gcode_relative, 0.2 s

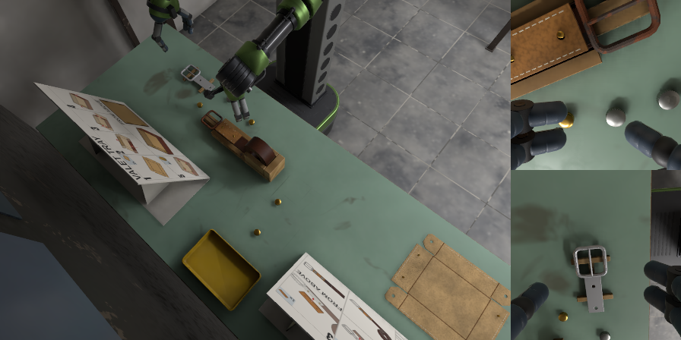R 416 -102 150, -2 0 -100, -100 -3 2, 80, tips 0 -49 146, 12 48 147, -12 48 147. L 435 172 54, 2 2 -100, -44 -90 -3, 42, tips 0 30 129, 12 -29 131, -12 -29 131. Base. Camera 766 637 903, -24 -31 -92, -69 72 -6

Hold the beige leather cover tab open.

T1 G91 G1 X0.5 Y0.0 Z-0.2 A0.0 B0.0 C0.0 S80.3
T2 G91 G1 X26.8 Y10.7 Z-0.4 A0.2 B0.0 C-23.4 S43.0
